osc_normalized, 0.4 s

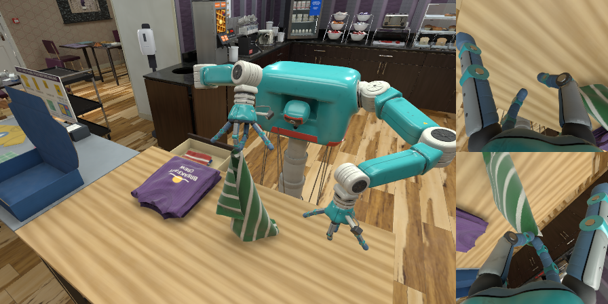R 575 -36 1203, 44 14 -89, 90 0 45, 0, tips 0 -4 121, 96 0 108, 0 9 122, -95 0 110. L 519 273 943, 8 -1 -100, 98 -18 8, 27, tips 0 21 123, 95 0 110, 0 -20 123, -96 0 108. Base. Camera 1112 254 1590, -71 -44 -55, -51 86 -2

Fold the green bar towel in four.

[0.192, -0.139, -0.146, 0.074, 0.044, -0.199, 1.00, 0.000, 0.000, 0.000, 0.000, 0.000, 0.000, 0.000, 0.000, 0.000, 0.000, 0.000, 0.000, -0.152, -0.031, -0.008, 0.005, 0.052, -0.231, 0.57, 0.000, 0.000, 0.000, 0.000, 0.000, 0.000, 0.000, 0.000, 0.000, 0.000, 0.000, 0.000, 0.000, 0.000, 0.000]
